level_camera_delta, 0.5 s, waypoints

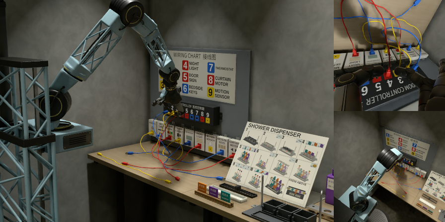R 35 451 2326, 8 85 52, -68 -34 65, 24, tips 0 -25 158, 30 124 157, 0 22 160, -30 125 157. Base. Camera 700, 0 18 98, 100 0 0

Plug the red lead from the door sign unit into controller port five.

R499472423480540517501i500500500m500500500r500500501 B500500500
